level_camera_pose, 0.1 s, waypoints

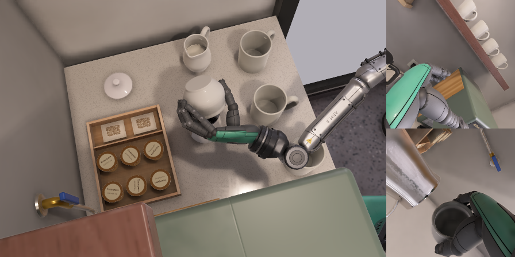R -11 695 301, -45 -27 85, -89 6 -45, 79, tips 16 1 125, 21 93 125, 4 96 125, -12 91 121, -27 89 109. L 365 401 -363, -60 2 80, 80 -1 60, 96, tips 15 12 123, 21 -106 124, 4 -106 125, -13 -107 122, -28 -104 102. Camera 889, -4 95 31, 100 5 0
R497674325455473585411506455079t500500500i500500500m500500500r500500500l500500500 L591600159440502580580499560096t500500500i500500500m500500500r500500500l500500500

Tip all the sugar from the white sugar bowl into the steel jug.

R496675327458497590409502458064t499536497i499479500m501488499r501494500l500502500
